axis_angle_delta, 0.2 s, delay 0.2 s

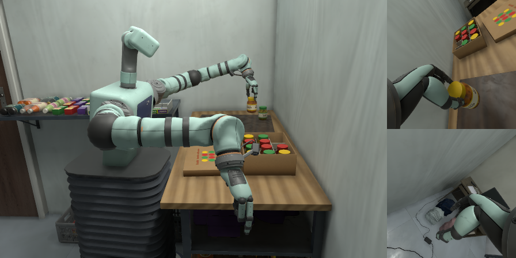R 530 -584 143, 0 0 -100, 33 -94 0, 38, tips 12 5 104, 13 73 105, 5 37 62. L 556 460 190, 0 0 -100, -61 79 0, 25, tips 13 -13 105, 12 -63 105, 5 -37 55. Base. Camera 543 -1170 546, -18 93 -31, 98 17 -4

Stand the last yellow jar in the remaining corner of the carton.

right position: 0.0 0.0 0.0; gripper: 3.8; thumb: 0.0 0.0 0.0; index: 0.0 -0.1 0.0; middle: 0.0 0.0 0.0
left position: 3.1 -8.7 0.1; rotation: 0.02 0.03 1.00 3.6; gripper: 1.0; thumb: 0.1 -1.9 -0.4; index: 0.3 2.0 -0.5; middle: 0.0 0.0 -0.1
base: 0.0 0.0 0.0
